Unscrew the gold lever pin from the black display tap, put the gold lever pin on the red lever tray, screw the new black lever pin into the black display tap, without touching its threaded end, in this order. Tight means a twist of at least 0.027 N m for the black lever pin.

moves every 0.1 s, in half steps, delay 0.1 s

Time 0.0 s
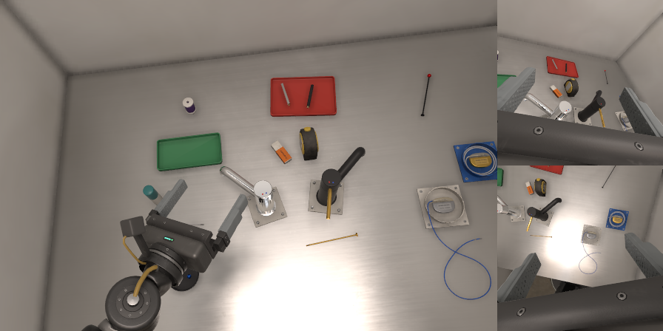C568 R589624314483593534589500545110e643557235 L472664306542530586590472466110e427690212

hold
B495500500
B483500500
B467500500
B453500500
B446500500
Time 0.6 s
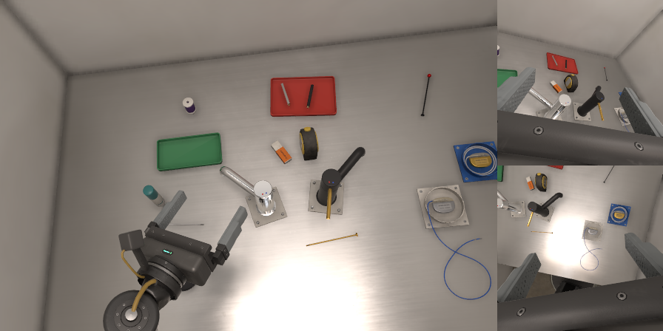C568 R588625306483593533589500545110e642557228 L471665299542531586590472466110e427690205

B446500500
B453500500
B465500500
B482500500
hold
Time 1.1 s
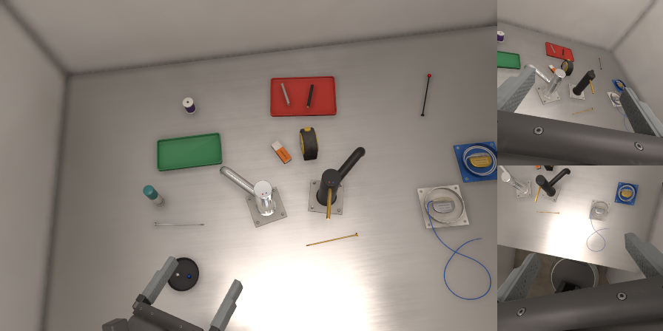C568 R587624280483592534589500545110e641557203 L470664273542530586590472466110e425690180

hold
hold
hold
hold
R500496496 L500496496
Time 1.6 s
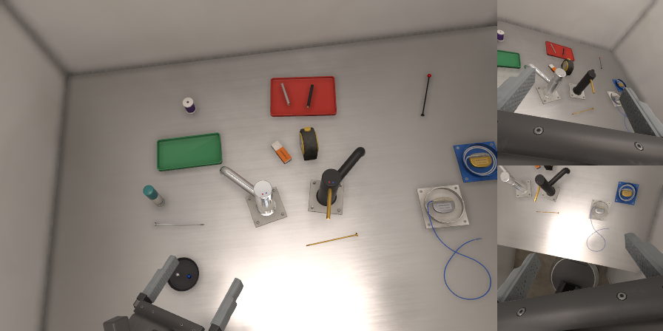C568 R587625281483593534589500545110e641557202 L470664274542530586590472466110e425690179

R501490503e500490500 L502490501e500490500
R500478504e500474500 L501476503e500476500
R502460501e500460500 L501460503e500458500
R502446496e501454498 L501446498e497448503
R502440496e499454497 L501442498e496444505
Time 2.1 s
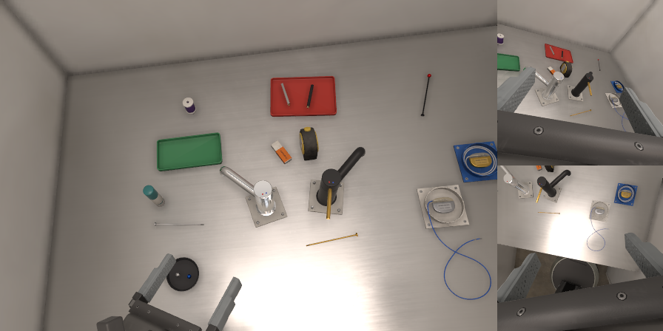C568 R587619281483593534589500545110e640553202 L470658274542530586590472466110e425686179

R501448498e498454499 L501448498e497450501
R499454502e500454500 L500454500e500454500
R499458502e499454502 L499456502e501456498
R500458500e500456500 L500456500e500456500
R501458498e500456500 L501456498e500456500
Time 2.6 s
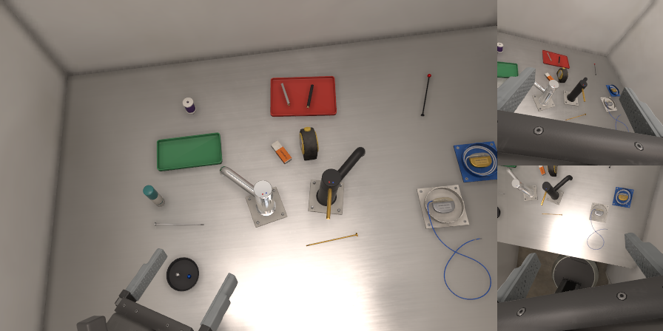C568 R587606281483593534589500545110e640542202 L470646274542530586590472466110e424673179

R501456498e500456500 L501456498e500458500
R502460501e501456503 L500460500e503460499
R501470503e500458504 L502470501e506470496
L502486501
R500496500
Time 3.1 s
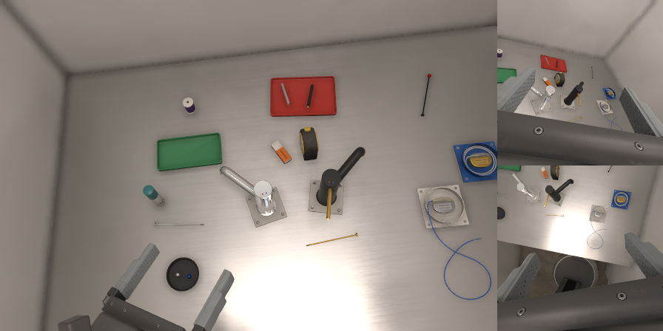C568 R587597281483593534589500545110e641531202 L470637273542530586590472466110e425663179

hold
hold
hold
hold
L507506509500502496460
L517516522498504488460
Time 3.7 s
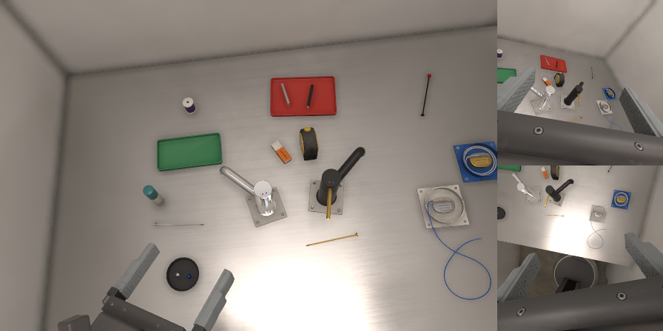C568 R587597281483593534589500545110e640530202 L470637274542530586590472466110e425663179

L530534543496506479460
L540548560495508472460
L548560570494508469460
L554566573496508468464
L555570569499504471500
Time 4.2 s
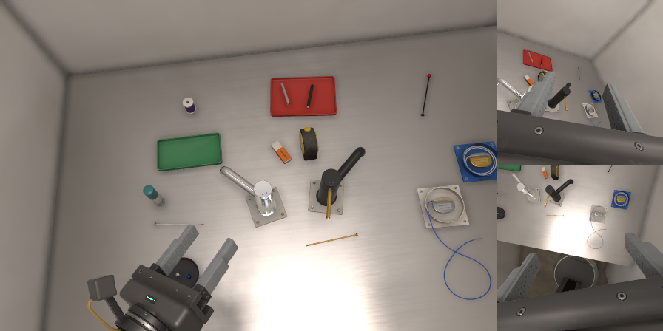C568 R587597281483593534589500545110e640530202 L477646285551524582581455463056e429670184

L559574566502502475500
L559576560505498478500
L561582556508496482500
L561584550508492486500
L564588544510490491500
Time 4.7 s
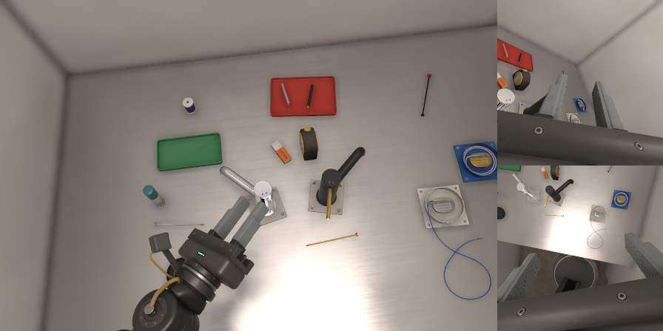C568 R587597281483593534589500545110e640530202 L491664301556511582570441460034e445689193

L563588535512486497500
L563590527513484501500
L563592516514480508500e631566467
L561592504514476513500
L560590493514474519500
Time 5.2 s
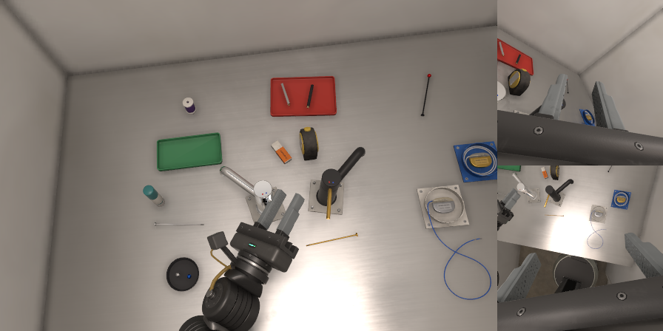C568 R587597281483593534589500545110e640530202 L506686310547502588573443462034e473708191

L555582484514472523500
L543568475512474529500
L533558468510476533500
L523544466509478534500
L519538467509480534500
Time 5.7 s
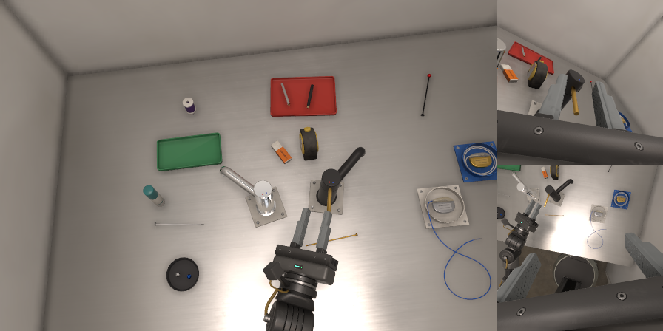C568 R587597281483593534589500545110e640530202 L518704306527500596590464474034e501715177

L516532472507482534500
L517526481507484534500e475496476
L516520498505488535500e378492520
L512516514504492536500e322482577
L505514530505494535500e336470621
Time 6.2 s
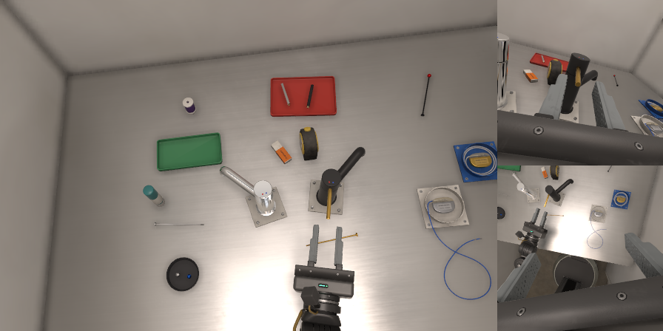C568 R587597281483593534589500545110e640530202 L523712301514500599599493486034e500714170

L503512545507496535500e372460643
L504508543504498532500e417460628
L506502533502500525500e452468593
L505500515501500513500e476482551
L502498505
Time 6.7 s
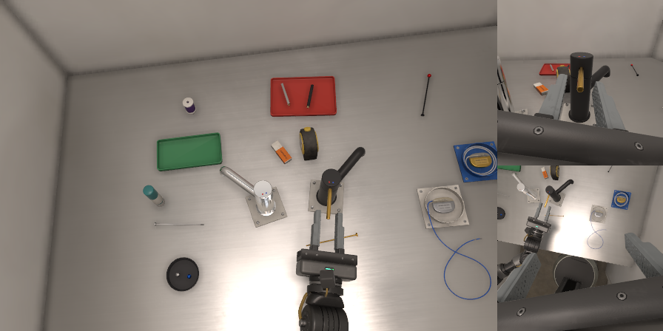C568 R587597281483593534589500545110e640530202 L524714309511500599597521489034e471706198

hold
L500500500
hold
hold
hold
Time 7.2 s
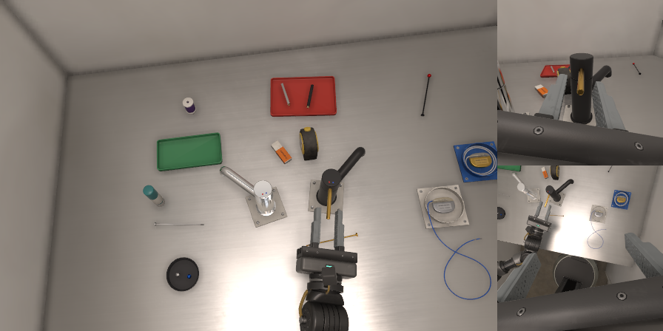C568 R586597281483593534589500545110e640530202 L524714310511500599597523489034e470705200

hold
L503498499
hold
hold
L500500500
hold
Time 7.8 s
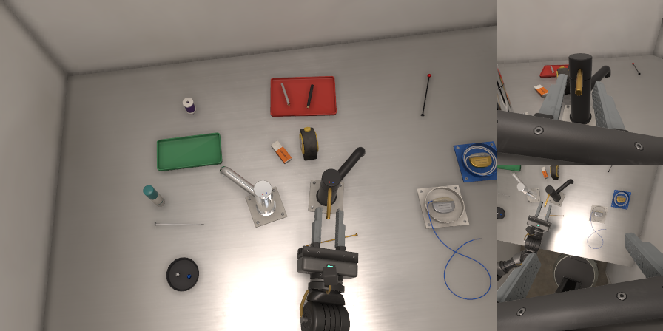C568 R587597281483593534589500545110e640530202 L524714310511500599597523489034e470705201

L500500500500500500482
L499498497500504500500
L499498497500506500466
hold
hold
hold
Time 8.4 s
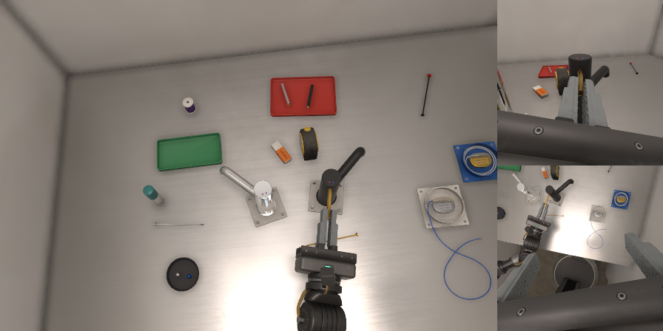C568 R587597281483593534589500545110e640530202 L524714310514500599596523487007e468704201

L501498498498500490500
L501498498491500450500
L501500498484502409500
L501500498482500384500
L501500498482500379500
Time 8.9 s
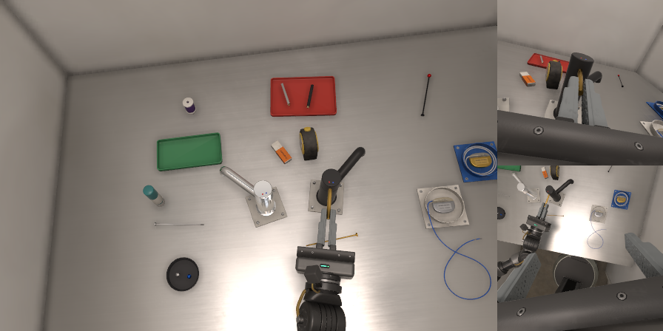C568 R587597281483593534589500545110e640530202 L524714310514500599597482486007e469705199

L501498498480500378500
L501498498480500378500
L501500498480500378500e518510477
L502500496481500377500
L502500496482500379500
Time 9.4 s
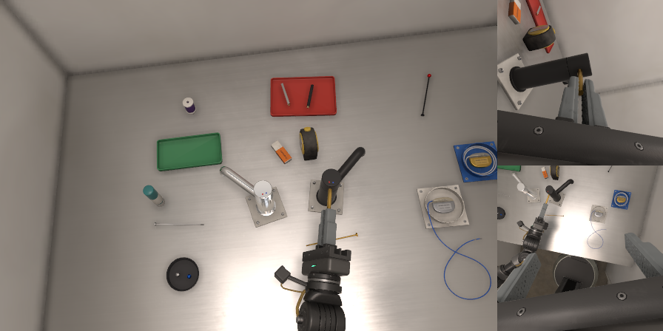C568 R587597281483593534589500545110e640530202 L524714310514500599533406495007e475708193

L502498496482500379500
L502498496480502378500
L502498496480502378500
L502500496482500379500
L502498496481500381500
